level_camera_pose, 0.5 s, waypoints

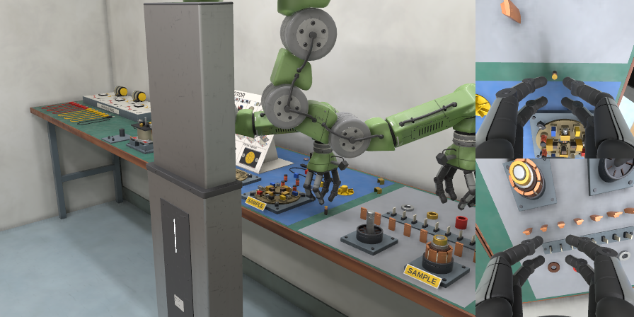R 553 499 1186, -1 100 0, -49 -1 87, 34, tips 18 -25 146, 18 25 146, -18 25 146, -18 -25 146. L 250 589 1439, 0 100 -1, -79 0 -62, 23, tips 19 19 146, 18 -20 146, -18 -19 146, -18 19 146. Base. Camera 641, 0 30 95, 100 2 0
R638625547499600500451499587034t500500500i500500500m500500500r500500500 L563647610500600499421500438023t500500500i500500500m500500500r500500500 B500500500

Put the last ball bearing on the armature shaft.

Ri500501500m500499500 L563653610500600499422500438023t501500500
